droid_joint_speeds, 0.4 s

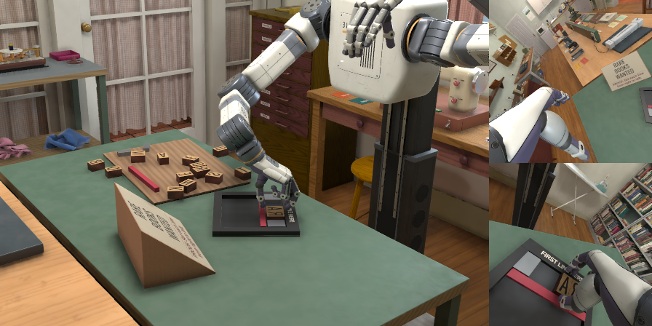R joints 54 8 -67 70 87 -91 -89, 453 50 44, 1 0 -100, -81 58 0, 48, tips 15 15 125, 24 78 125, 6 78 126, -10 40 66, -21 39 59. L joints 115 70 -72 108 88 -98 37, 478 346 500, 0 0 -100, -100 0 0, 96, tips 15 12 123, 21 -106 124, 4 -106 125, -13 -107 122, -28 -104 102. Torso joints 799. Base. Camera 1408 1172 744, -56 -74 -37, -80 60 1

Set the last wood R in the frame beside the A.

[0.03, 0.23, 0.05, 0.19, 0.10, -0.20, -0.15, 0.46, 0.000, -0.003, 0.000, 0.000, 0.004, 0.000, 0.000, 0.002, 0.000, 0.000, 0.000, 0.000, 0.000, 0.000, 0.000, 0.00, 0.00, 0.00, 0.00, 0.00, 0.00, 0.00, 0.00, 0.000, 0.000, 0.000, 0.000, 0.000, 0.000, 0.000, 0.000, 0.000, 0.000, 0.000, 0.000, 0.000, 0.000, 0.000, 0.000, 0.000, 0.000, 0.000]
